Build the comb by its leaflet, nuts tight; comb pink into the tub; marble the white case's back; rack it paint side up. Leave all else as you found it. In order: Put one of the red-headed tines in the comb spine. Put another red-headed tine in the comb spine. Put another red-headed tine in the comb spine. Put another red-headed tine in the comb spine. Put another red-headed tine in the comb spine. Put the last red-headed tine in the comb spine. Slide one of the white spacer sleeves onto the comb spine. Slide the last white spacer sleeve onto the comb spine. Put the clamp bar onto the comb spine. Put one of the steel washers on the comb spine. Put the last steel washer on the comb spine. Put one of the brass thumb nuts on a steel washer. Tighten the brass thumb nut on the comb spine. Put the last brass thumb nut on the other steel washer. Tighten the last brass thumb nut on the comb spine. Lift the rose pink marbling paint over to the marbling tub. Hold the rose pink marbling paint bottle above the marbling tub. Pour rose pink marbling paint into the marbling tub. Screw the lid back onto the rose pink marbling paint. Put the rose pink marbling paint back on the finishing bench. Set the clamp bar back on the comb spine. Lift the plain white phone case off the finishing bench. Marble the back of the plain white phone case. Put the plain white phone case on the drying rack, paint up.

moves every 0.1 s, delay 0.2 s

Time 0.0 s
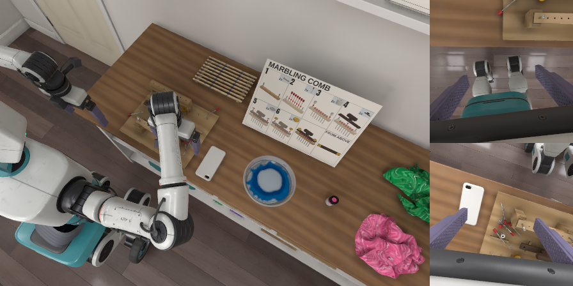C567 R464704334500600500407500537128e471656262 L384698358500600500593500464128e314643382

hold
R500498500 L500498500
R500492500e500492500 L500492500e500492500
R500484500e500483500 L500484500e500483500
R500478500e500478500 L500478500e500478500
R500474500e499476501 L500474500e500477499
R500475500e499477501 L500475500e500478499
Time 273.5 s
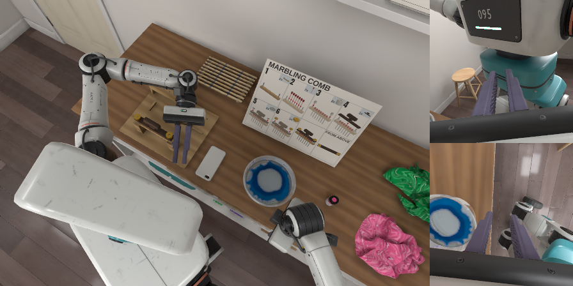C567 R545706266499600500440499420046e558636192 L468688312491525404400499509017e400666385

R549516520500515499500e507502519
R550517521500515499500e507501522
R551517522501516499500e507502524
R551517522501516499500e508505527
R551516521500516499500
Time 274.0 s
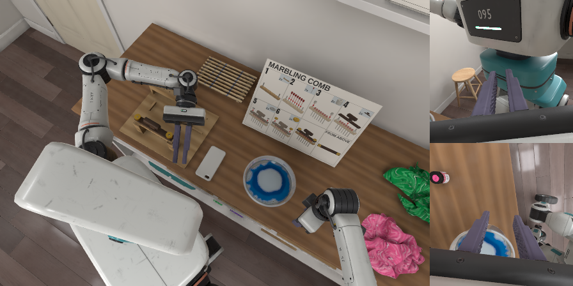C567 R569713276498600499422498437046e561637201 L468688312491525404400499509017e400666385

R551516521500516498500
R550516521501515498500
R546515520501514499500
R540513518501512499500
R529509513501509498500
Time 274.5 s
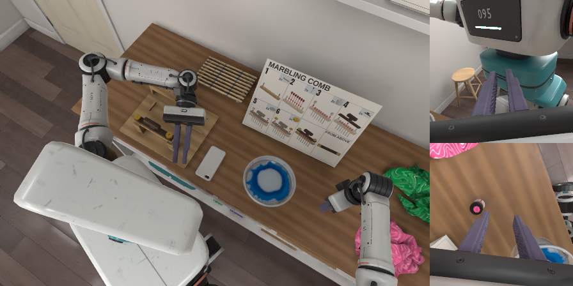C567 R596723287498600499407498463046e566642218 L468688312491525404400499509017e400666385

R518505508501506498500
R509502504
hold
hold
hold
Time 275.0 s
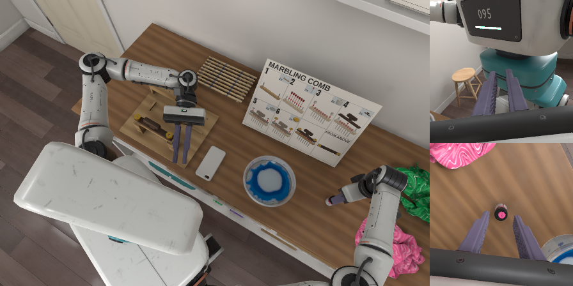C567 R607726292500600500403500475046e566648230 L468688312491525404400499509017e400666385

R499504502
R498509504500501500500
R497514504
R498517503
R499519501
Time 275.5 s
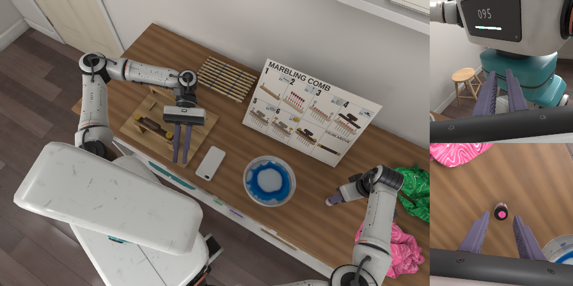C567 R607729293500600500403500475046e567649231 L468688312491525404400499509017e400666385

R500519500
R500515500
R500510500
R500504500
hold
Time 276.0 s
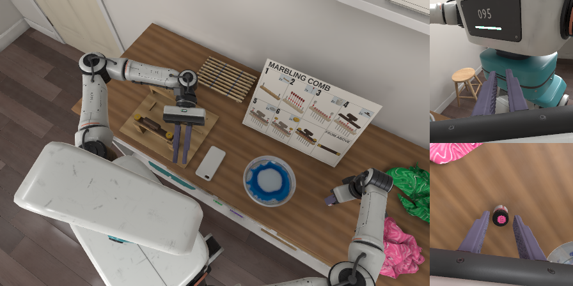C567 R606738294500600500403500476046e567653232 L468688312491525404400499509017e400666385

R500500500500500500492
hold
hold
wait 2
R500500500500500500492
hold
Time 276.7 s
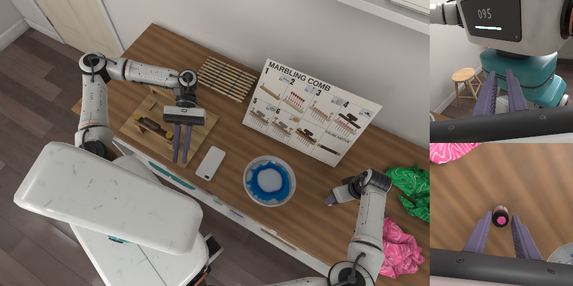C567 R606739294500600500403500475038e567653232 L468688312491525404400499509017e400666385

R500500500500500500492
hold
hold
hold
R500497500
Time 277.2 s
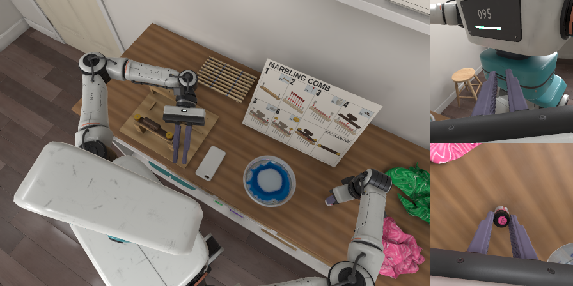C567 R606739294500600500403500475030e567653232 L468688312491525404400499509017e400666385

R500493500
R500487500
R500484500
R500486500
R500490500
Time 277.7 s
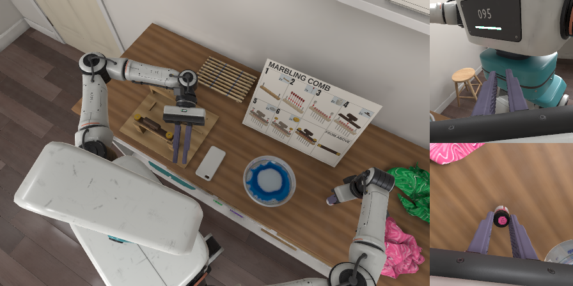C567 R606735294500600500403500475030e567652231 L468688312491525404400499509017e400666385

hold
hold
R500500500
hold
R499499501 L501500500500500499535
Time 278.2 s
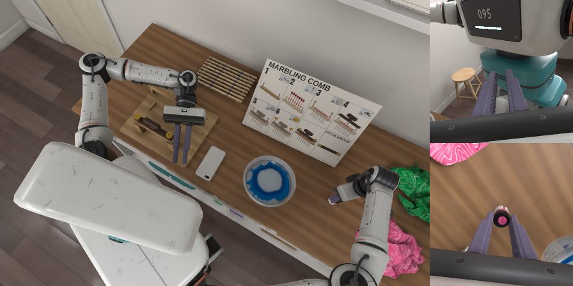C567 R606731294500600500403500475030e567650231 L468688312491525404400499509017e400666385

R494493504500498500500 L504501501500500495500
R488484508501495500500 L509502501500500489500
R478471514502491501500 L517504502501500478500
R467460519502488501500e492476500 L524505503502499469500
R459454523502486501500 L529506504503500463500
